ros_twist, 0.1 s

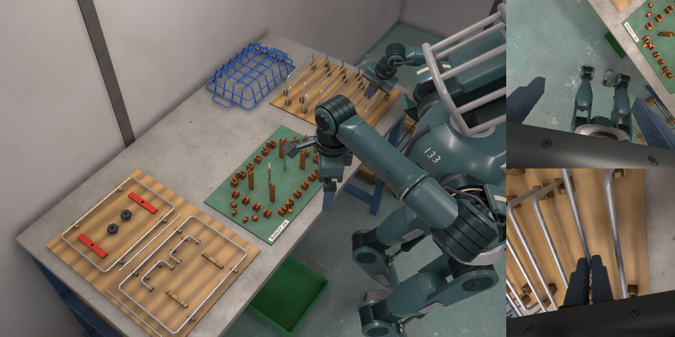R 156 -512 83, 25 -17 -95, -78 54 -30, 5. L 381 170 429, 0 0 -100, 0 -100 0, 110. Base. Camera 495 849 1290, 4 -64 -77, -100 -3 -3

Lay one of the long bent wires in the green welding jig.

right_twist: {linear: {x: -0.002, y: 0.000, z: 0.022}, angular: {x: 0.00, y: 0.00, z: 0.00}}
right_gripper: {position: 0.000}
left_twist: {linear: {x: 0.000, y: 0.000, z: 0.000}, angular: {x: 0.00, y: 0.00, z: 0.00}}
left_gripper: {position: 0.110}
cmd_vel: {linear: {x: 0.000, y: 0.000}, angular: {z: 0.00}}
